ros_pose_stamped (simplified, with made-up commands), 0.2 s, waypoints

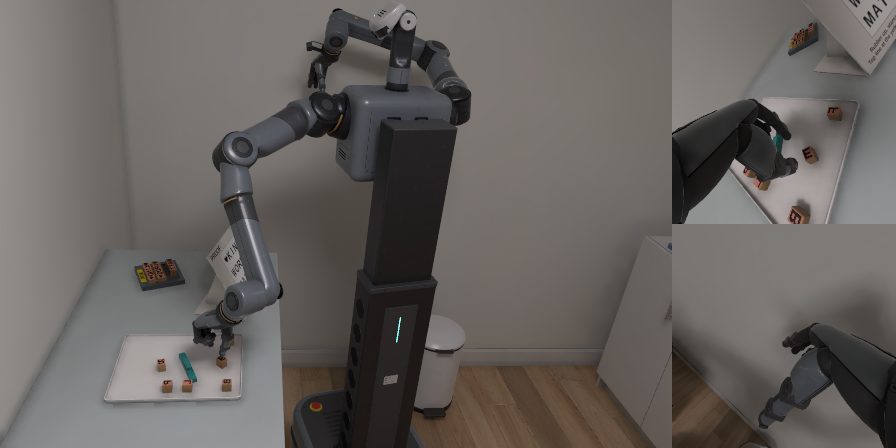R 497 85 551, 0 0 -100, 100 0 0, 96, tips 17 -13 122, 29 106 123, 6 107 125, -18 107 121. L -241 542 72, 1 -1 -100, -76 -65 0, 16, tips 17 -24 123, 26 -69 125, 6 -44 75, -13 -40 67. Base. Camera -1386 692 959, 85 -32 -42, -32 -94 8
right_pose: {position: {x: 0.4972, y: 0.0852, z: 0.5510}, orientation: {x: -0.707, y: -0.707, z: 0.000, w: 0.000}}
right_gripper: {position: 0.0960}
right_thumb: {thumb_x: 0.0168, thumb_y: -0.0127, thumb_z: 0.1219}
right_index: {index_x: 0.0291, index_y: 0.1060, index_z: 0.1235}
right_middle: {middle_x: 0.0056, middle_y: 0.1070, middle_z: 0.1246}
right_ring: {ring_x: -0.0180, ring_y: 0.1068, ring_z: 0.1211}
left_pose: {position: {x: -0.2409, y: 0.5422, z: 0.0719}, orientation: {x: 0.907, y: -0.421, z: 0.006, w: 0.001}}
left_gripper: {position: 0.0164}
left_thumb: {thumb_x: 0.0166, thumb_y: -0.0236, thumb_z: 0.1234}
left_index: {index_x: 0.0255, index_y: -0.0690, index_z: 0.1249}
left_middle: {middle_x: 0.0056, middle_y: -0.0440, middle_z: 0.0749}
left_ring: {ring_x: -0.0131, ring_y: -0.0402, ring_z: 0.0666}
base: {forward: 0.0000, left: 0.0000, turn_left: 0.000}

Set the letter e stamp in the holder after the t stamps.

right_pose: {position: {x: 0.4980, y: 0.0856, z: 0.5507}, orientation: {x: -0.707, y: -0.707, z: 0.000, w: 0.000}}
left_pose: {position: {x: -0.2524, y: 0.5365, z: 0.0648}, orientation: {x: 0.916, y: -0.402, z: 0.003, w: 0.002}}
left_gripper: {position: 0.0167}
left_thumb: {thumb_x: 0.0167, thumb_y: -0.0234, thumb_z: 0.1235}
left_index: {index_x: 0.0254, index_y: -0.0690, index_z: 0.1249}
left_middle: {middle_x: 0.0056, middle_y: -0.0442, middle_z: 0.0743}
left_ring: {ring_x: -0.0133, ring_y: -0.0402, ring_z: 0.0667}
base: {forward: 0.0001, left: 0.0001, turn_left: -0.001}
